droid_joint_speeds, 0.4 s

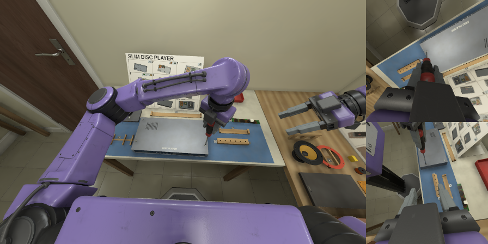R joints 127 102 75 116 -7 -115 -24, 362 -332 258, 2 71 -71, 100 -3 0, 55. L joints 91 2 107 96 -36 -136 -76, 369 -92 208, 0 0 -100, 65 76 0, 30. Torso joints 667. Base. Head 2 55. Camera 122 2 592, 57 2 -82, 4 -100 0

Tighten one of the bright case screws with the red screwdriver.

[0.00, -0.01, 0.01, -0.01, 0.01, -0.01, 0.01, 0.41, 0.51, 0.08, -0.42, -0.01, 0.03, 0.70, 1.75, 0.78, -0.005, 0.000, 0.000, 0.000, 0.00, 0.00]
